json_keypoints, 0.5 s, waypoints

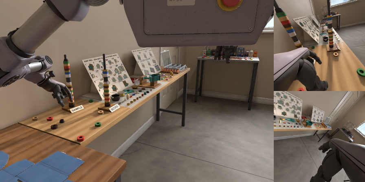R 465 -290 305, 0 0 -100, 100 0 0, 96, tips 15 -12 123, 26 105 124, 5 106 125, -16 106 122, -40 102 103. L 444 483 108, -10 -36 -93, -99 17 4, 35, tips 15 -12 124, 24 -81 126, 5 -44 74, -11 -40 66, -27 -38 60. Base. Camera -470 116 445, 95 1 -30, 0 -100 -2
{"right": {"points": [464.6, -290.1, 424.7, 406.5, -289.9, 304.7, 522.5, -289.7, 304.7], "thumb": [15.0, -12.0, 123.1], "index": [25.9, 105.4, 124.4], "middle": [5.0, 106.3, 125.3], "ring": [-16.1, 106.2, 121.7], "little": [-39.7, 102.0, 103.2]}, "left": {"points": [455.4, 526.6, 219.0, 416.6, 488.0, 108.6, 471.2, 478.8, 106.5], "thumb": [15.2, -11.6, 124.2], "index": [23.5, -80.5, 125.6], "middle": [5.0, -43.6, 74.3], "ring": [-11.3, -40.2, 66.0], "little": [-27.0, -37.6, 59.9]}, "base": [0.0, 0.0, 0.000]}

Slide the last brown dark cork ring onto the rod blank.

{"right": {"points": [464.6, -290.0, 424.8, 406.6, -289.9, 304.8, 522.6, -289.8, 304.7]}, "left": {"points": [380.6, 580.7, 155.0, 341.7, 542.1, 44.7, 396.2, 532.9, 42.6], "thumb": [15.1, -12.0, 124.1], "index": [23.4, -80.2, 125.6], "middle": [5.0, -43.9, 74.6], "ring": [-11.3, -40.2, 66.7], "little": [-27.0, -37.9, 59.7]}}
